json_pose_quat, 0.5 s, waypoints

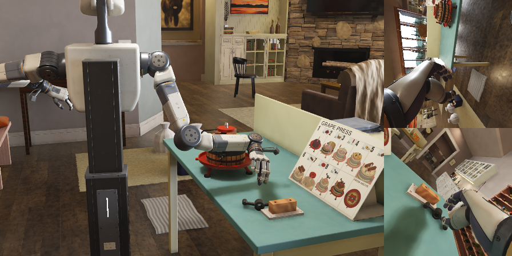R -191 -625 87, -54 20 -82, -84 -7 54, 23, tips 15 28 125, 24 66 126, 6 66 126, -10 40 66, -21 39 59. L 473 243 281, 60 -18 -78, 26 96 -2, 32, tips 15 -23 125, 23 -70 125, 7 -71 126, -10 -40 66, -22 -39 60. Base. Camera -1690 -136 714, 96 -13 -25, -13 -99 0
{"right": {"position": [-0.191, -0.625, 0.087], "rotation": [0.124, 0.676, -0.672, -0.276], "gripper": 0.023, "thumb": [0.015, 0.028, 0.125], "index": [0.024, 0.066, 0.126], "middle": [0.006, 0.066, 0.126], "ring": [-0.010, 0.040, 0.066], "little": [-0.021, 0.039, 0.059]}, "left": {"position": [0.473, 0.243, 0.281], "rotation": [0.330, 0.123, 0.934, -0.053], "gripper": 0.032, "thumb": [0.015, -0.023, 0.125], "index": [0.023, -0.070, 0.125], "middle": [0.007, -0.071, 0.126], "ring": [-0.010, -0.040, 0.066], "little": [-0.022, -0.039, 0.060]}, "base": [0.000, 0.000, 0.000]}

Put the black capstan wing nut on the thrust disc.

{"right": {"position": [-0.231, -0.605, 0.054], "rotation": [0.259, 0.551, -0.714, -0.346], "gripper": 0.024, "little": [-0.021, 0.039, 0.060]}, "left": {"thumb": [0.014, -0.023, 0.125], "index": [0.024, -0.070, 0.125], "middle": [0.007, -0.070, 0.126], "little": [-0.021, -0.039, 0.060]}}
